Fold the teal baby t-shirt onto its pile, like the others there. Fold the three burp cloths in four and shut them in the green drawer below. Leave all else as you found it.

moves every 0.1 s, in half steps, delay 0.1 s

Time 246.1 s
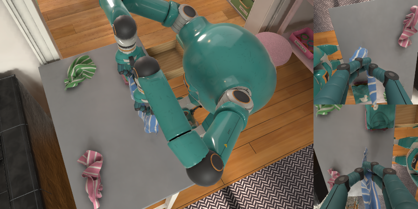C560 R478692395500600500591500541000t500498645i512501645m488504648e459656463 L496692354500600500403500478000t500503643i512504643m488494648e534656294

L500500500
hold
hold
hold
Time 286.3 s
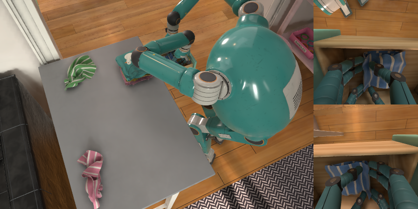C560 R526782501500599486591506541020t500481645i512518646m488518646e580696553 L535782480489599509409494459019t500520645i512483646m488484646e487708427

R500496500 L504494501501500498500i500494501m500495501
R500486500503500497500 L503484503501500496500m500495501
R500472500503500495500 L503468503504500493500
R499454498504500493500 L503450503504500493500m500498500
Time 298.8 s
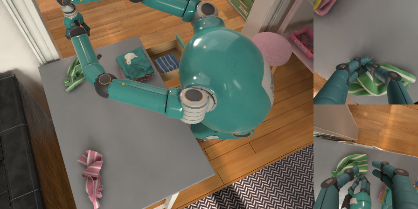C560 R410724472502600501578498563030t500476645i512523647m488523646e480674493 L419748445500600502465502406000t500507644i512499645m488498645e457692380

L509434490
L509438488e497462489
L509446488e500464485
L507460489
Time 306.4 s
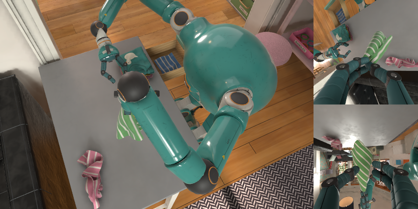C560 R463713405539534414591500541028t500477645i512522646m488522647e474685521 L480670350482591538501539408000t500507644i512499645m488499645e532665291

hold
hold
hold
hold
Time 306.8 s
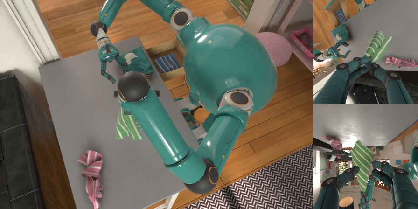C560 R463713405539534414591500541028t500477645i512522646m488522647e474685521 L480670350482591538501539408000t500507644i512499645m488499645e532665291

hold
hold
hold
hold
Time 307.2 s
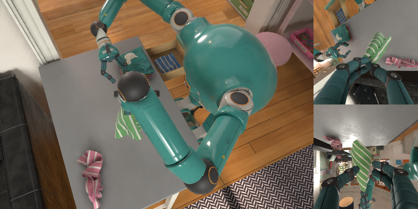C560 R463713405539534414591500541028t500477645i512522646m488522647e474685521 L480670350482591538501539408000t500507644i512499645m488499645e532665291

hold
hold
hold
hold
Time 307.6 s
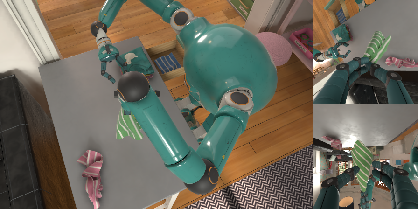C560 R463713405539534414591500541028t500477645i512522646m488522647e474685521 L480670350482591538501539408000t500507644i512499645m488499645e532665291

hold
hold
hold
hold
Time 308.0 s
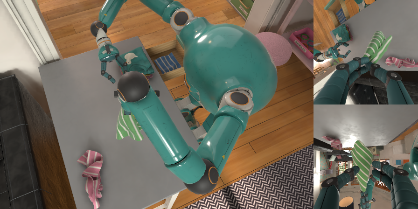C560 R463713405539534414591500541028t500477645i512522646m488522647e474685521 L480670350482591538501539408000t500507644i512499645m488499645e532665291

hold
hold
hold
hold
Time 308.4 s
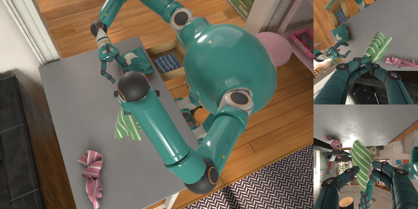C560 R463713405539534414591500541028t500477645i512522646m488522647e474685521 L480670350482591538501539408000t500507644i512499645m488499645e532665291

hold
hold
hold
hold
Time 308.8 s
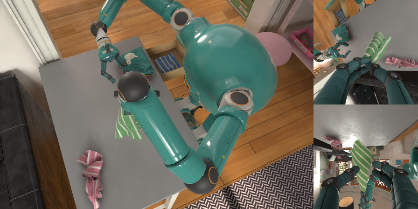C560 R463713405539534414591500541028t500477645i512522646m488522647e474685521 L480670350482591538501539408000t500507644i512499645m488499645e532665291

hold
hold
hold
hold
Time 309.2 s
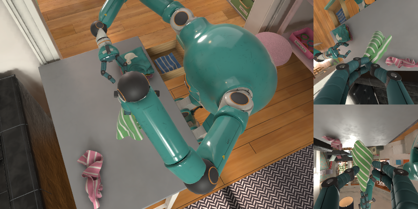C560 R463713405539534414591500541028t500477645i512522646m488522647e474685521 L480670350482591538501539408000t500507644i512499645m488499645e532665291

hold
hold
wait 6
R501500496t500501500m500499500 L500500500500494500500
R504502493499500498500t500505499i500496499m500495499 L498500499500488500500
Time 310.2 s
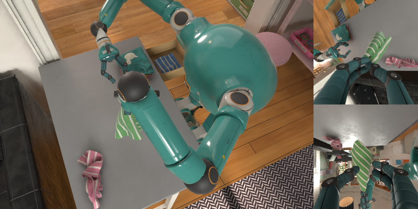C560 R463713404539534414591500541028t500477645i512522646m488522647e474685521 L480670350482591538502539408000t500507644i512499645m488499645e532665291

R507502487500502494500t500502500i500499500m500498500 L497500497500480500500
R508504484498502493500t500506498i500495499m500495498 L495500497500474500500
R509504482498502493500t500499500i500500501m500502500 L494500498500470500500
R509504482498502491500t500498501 L494500498500468500500
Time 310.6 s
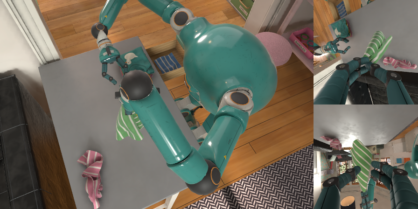C560 R465713402539532414591497541020t500482644i512519646m488518646e472686519 L479670350476591535516539410000t500507644i512499645m488499645e534664290

R509504480498504491500m500503501 L494500498500468500500
R509504480498504493500 L494500498500466500500
R508504479498502493500 L496500499500466500500
R508504479498502491500 L494500498500468500500
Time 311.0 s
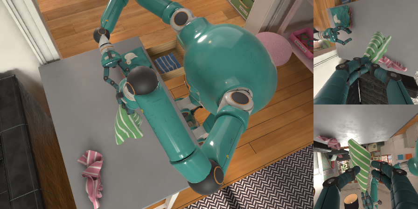C560 R467714397539528412592492538024t500479646i512520647m488520647e470689517 L477670349469591528538539416000t500507644i512499646m488499645e535662290

R508504479 L495500497500468500500
R508504479499502496500 L494500498500468500500
R508504477 L494500498500468500500e505482505
R508504477499502498500 L494500498500468500500
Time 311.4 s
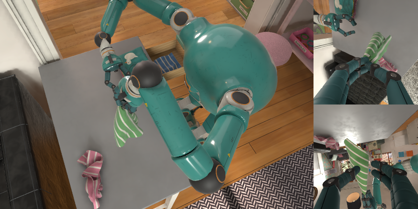C560 R468715393539526412592488538025t500479646i512520647m488521647e468691514 L476670349463591520557539428000t500507644i512499646m488499645e536660291

R506502479 L494498498500466500500
R506504479499500498500 L494500498500466500500
R504504476 L494500498500468500500
R504504476501502498500 L494500498500468500500
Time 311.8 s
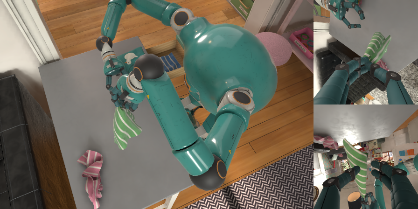C560 R470716388539524411592487537025t500479646i512520647m488521647e466693511 L474670348459591511573539444000t500507644i512499646m488500645e535657292

R504504476501502498500 L494500498500468500500
R504504476499500498500 L494500500498468499500
R502504476499500498500 L494500498498468499500
R500504475499502498500 L492500498500468500500
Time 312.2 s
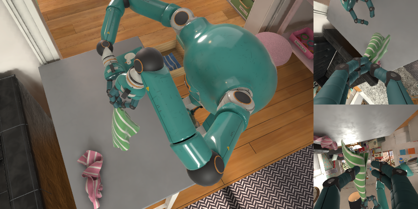C560 R470716383539523411592486537025t500479646i512520647m488521647e463695506 L473670348458591500584539462000t500506644i512499646m488500645e533654295

R500504475501502498500 L492500498499466502500m500515492
R502504476501502498500 L494500500499468502500
R500504475499502498500 L494500498500468500500
R501504473 L492500498500468500500
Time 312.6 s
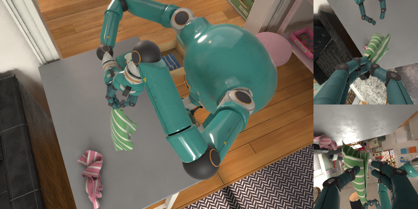C560 R471717377539522410592484536025t500479646i512520647m488521647e461696502 L472670347458590490590540483000t500506644i512498646m488500645e530652299

R498504475501500498500 L492500498500468500500
R498504475501500496500 L492500498500468500500
R500504477 L494500498500470500500e493482519
R500502477499502498500 L494500500500474500500e500478516
